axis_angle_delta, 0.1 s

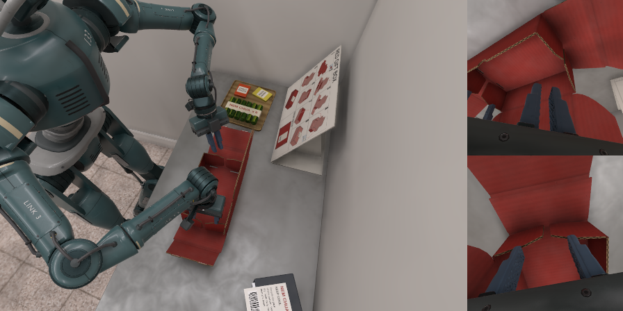R 457 -118 832, 0 0 -100, -100 -5 0, 60. L 424 100 892, 34 -26 -90, 67 74 4, 13. Base. Camera 595 -441 1658, -12 56 -82, 96 27 5

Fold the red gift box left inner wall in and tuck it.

right position: 0.0 0.0 -0.6; rotation: 0.03 0.99 0.12 0.6
left position: 1.3 5.5 -0.3; rotation: -0.06 -0.06 1.00 15.6; gripper: 0.0
base: 0.0 0.0 0.0
